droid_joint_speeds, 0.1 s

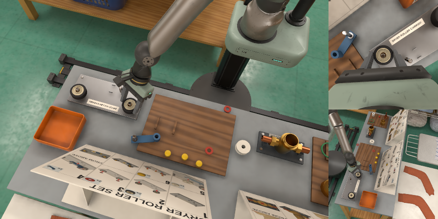R joints 31 39 -11 101 36 19 138, 529 -380 42, 37 -20 -91, -46 -89 1, 56. Torso joints 530. Camera 887 -168 843, -42 -10 -90, -30 95 3

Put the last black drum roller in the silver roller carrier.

[0.00, 0.01, -0.01, -0.02, 0.00, 0.01, 0.00, 0.35, 0.000]
